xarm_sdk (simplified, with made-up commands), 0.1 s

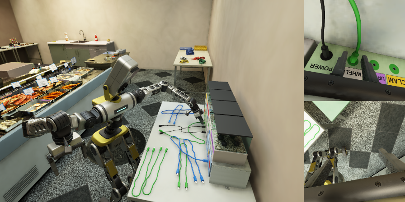R 350 -460 362, 0 0 -100, 0 -100 0, 110. L 425 623 49, 45 25 -86, -48 88 0, 32. Base. Camera 956 -627 911, -60 66 -45, 75 66 -2
right.set_servo_cartesian([350.1, -459.5, 362.3, 180.0, 0.0, 0.0])
right.set_gripper_position(850)
left.set_servo_cartesian([424.8, 622.9, 49.0, -179.9, 30.7, -151.1])
left.set_gripper_position(250)
base.move(0.0, 0.0, 0.0)

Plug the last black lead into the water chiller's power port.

right.set_servo_cartesian([349.9, -459.7, 362.3, 180.0, 0.0, 0.0])
left.set_servo_cartesian([411.0, 615.3, 55.1, -179.8, 30.1, -151.0])
base.move(0.2, 0.1, 0.0)
